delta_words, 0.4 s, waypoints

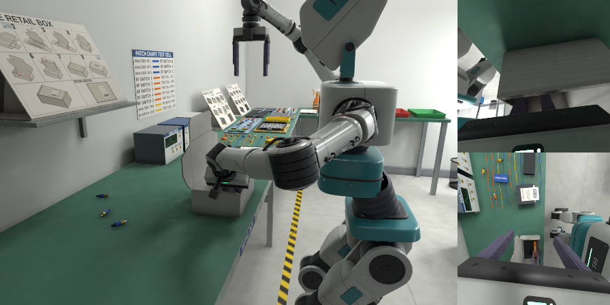R 85 37 1300, 0 100 0, 91 0 -41, 108. L 17 432 1017, 17 73 66, -97 0 25, 23. Base. Camera 461, 0 26 96, 100 1 0

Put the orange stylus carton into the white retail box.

R right 0 tipaway 0 close 36 L tipaway 0 open 15 B500500500
